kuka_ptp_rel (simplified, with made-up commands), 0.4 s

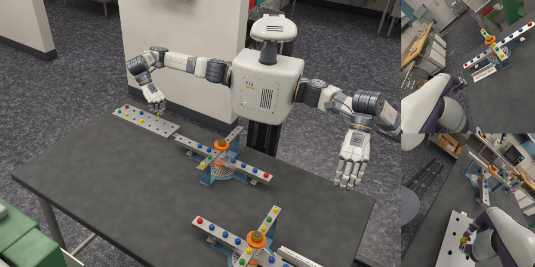R joints 112 103 -93 119 124 -83 -47, 341 -383 72, 1 1 -100, 37 93 2, 4, tips 15 32 125, 16 57 126, 6 44 64, -10 41 57, -22 41 52. L joints 97 64 -58 95 78 -95 27, 557 383 213, 0 0 -100, -100 0 0, 96, tips 15 12 123, 21 -106 124, 4 -106 125, -13 -107 122, -28 -104 102. Torso joints 543. Base. Camera 1465 308 971, -73 -32 -61, -41 91 2

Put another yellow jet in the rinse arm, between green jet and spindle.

R: PTP_REL {A1 -0.92, A2 -14.74, A3 3.04, A4 0.41, A5 -0.23, A6 5.99, A7 11.81}
R: GRIP(0.0)
L: PTP_REL {A1 0.03, A2 0.00, A3 0.01, A4 0.08, A5 0.00, A6 -0.05, A7 0.06}
